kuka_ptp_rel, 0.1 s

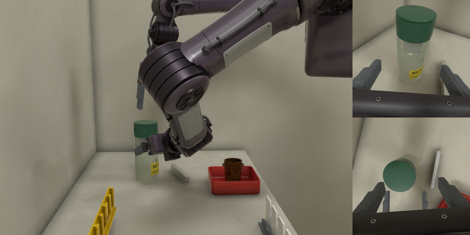R joints 91 17 -94 69 -81 -4 174, 597 -70 220, 14 3 -99, -52 -85 -10, 90. L joints 51 38 -102 96 25 -25 -118, 554 -2 109, 76 -52 -38, -56 -83 0, 100. Torso joints 813. Base. Camera -86 1004 414, 49 -85 -18, -87 -49 -1

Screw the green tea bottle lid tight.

R: PTP_REL {A1 -0.10, A2 4.42, A3 0.41, A4 6.53, A5 1.73, A6 -2.23, A7 -0.93}
L: PTP_REL {A1 1.75, A2 1.97, A3 1.57, A4 3.66, A5 -6.73, A6 -3.15, A7 3.27}
